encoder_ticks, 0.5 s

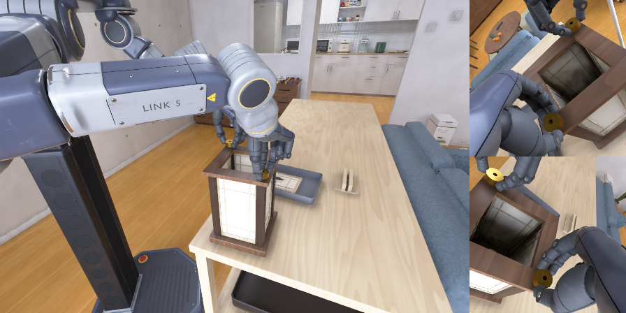R joints 78 75 -90 95 99 -62 -43, 459 -290 252, 0 0 -100, 58 82 -1, 19, tips 15 30 124, 24 63 125, 6 64 125, -9 40 61, -20 40 55. L joints -4 45 -60 100 19 -90 38, 404 -123 251, 0 0 -100, -82 58 0, 20, tips 16 -28 124, 24 -62 126, 6 -62 125, -10 -40 62, -21 -40 56. Torso joints 707. Base. Camera 362 -698 512, 8 88 -47, 99 -11 -3
2930,2905,1019,3131,3177,1340,1560,19,15,30,124,24,63,125,6,64,125,-9,40,61,-20,40,55,2000,2555,1361,3186,2261,1029,2481,20,16,-28,124,24,-62,126,6,-62,125,-10,-40,62,-21,-40,56,707,0,0,2048

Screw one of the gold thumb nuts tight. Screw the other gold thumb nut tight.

2968,2900,957,3339,2688,1390,2392,4,17,41,122,23,57,124,6,57,123,-10,41,57,-20,40,53,2098,2616,1375,3079,2686,1163,1867,4,16,-36,122,22,-55,124,6,-56,122,-10,-41,57,-21,-41,52,707,0,0,2048
